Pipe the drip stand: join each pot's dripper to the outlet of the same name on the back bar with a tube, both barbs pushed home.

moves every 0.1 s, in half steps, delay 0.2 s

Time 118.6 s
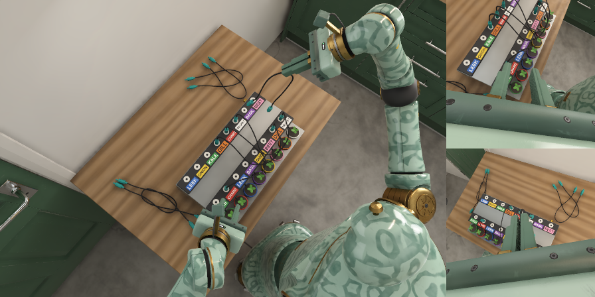C571 R547649349431572504506500600003e632665350 L514689275527571565592500462030e469687186

R547472412500508500500
R541478412500510500500
R527482413500510500500
R503486412500508500500
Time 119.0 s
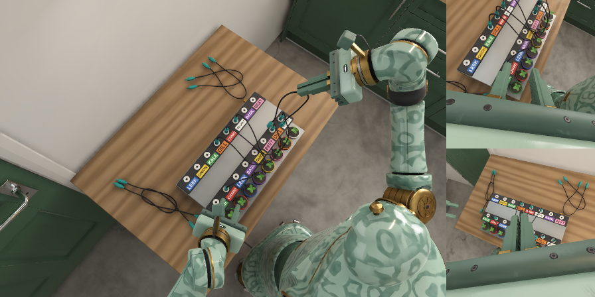C571 R554643331431572509513500599003e633660348 L515689275527571565592500462030e469687186

R483488413499508501500
R461492413499510501500
R444494414501510501500e427464458
R431496413501508501500e417468452
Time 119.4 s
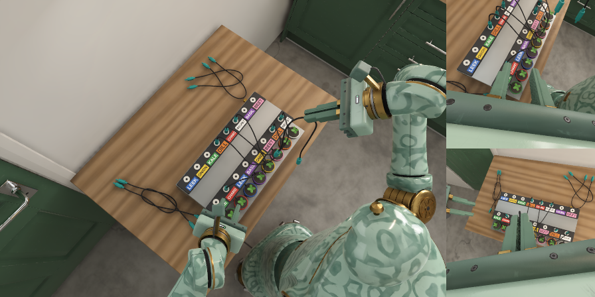C571 R551641313431572513520501598003e626653343 L514689275527571565592500462030e469687186

R427498414500508503500
R431498424500508503500
R440498432500506503500
R452498446499506501500
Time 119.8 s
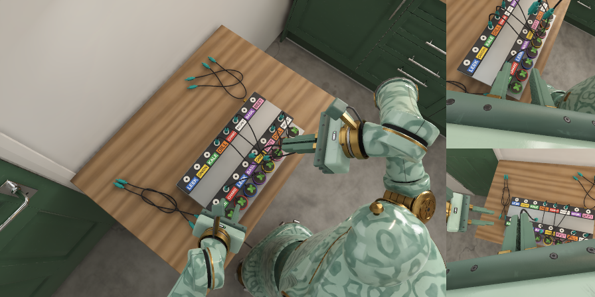C571 R537641296432571518526500597003e610646332 L514689275527571565592500462030e469687186

R462498459
R475498471
R487498482501502501500
R494498492
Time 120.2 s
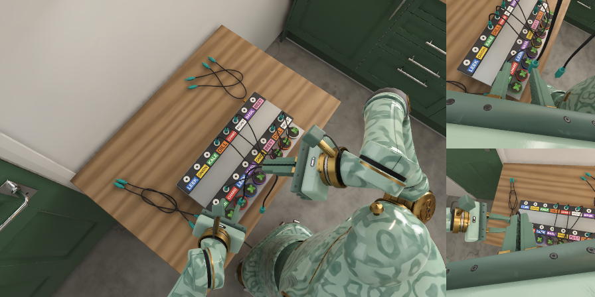C571 R528641286433571520529501596003e602643324 L514689275527571565592500462030e469687186

hold
hold
hold
hold
